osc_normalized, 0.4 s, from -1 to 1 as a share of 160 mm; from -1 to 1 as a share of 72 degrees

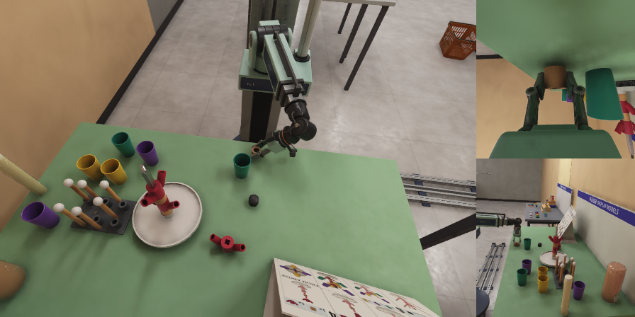R 521 -6 29, 0 -69 -72, 100 -1 0, 36. Base. Camera 1118 -15 815, -57 -6 -82, -13 99 2

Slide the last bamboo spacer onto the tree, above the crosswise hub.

[0.066, -0.072, 0.419, -0.004, -0.003, 0.007, 1.00, 0.000, 0.000, 0.000]
